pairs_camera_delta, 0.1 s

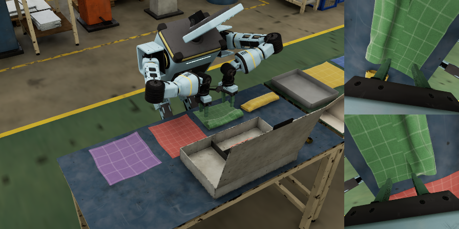R 179 -13 2038, 7 84 53, 38 47 -79, 52. L 327 -70 2111, 7 84 53, -62 -38 69, 56. Base. Camera 1272, -1 -80 -61

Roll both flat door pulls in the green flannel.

R: position x=-2 y=-6 z=+2 rotation rx=+1.3 ry=+4.0 rz=+3.4 grip=-3 | L: position x=-1 y=-6 z=+2 rotation rx=+0.9 ry=-4.6 rz=-2.3 grip=-4
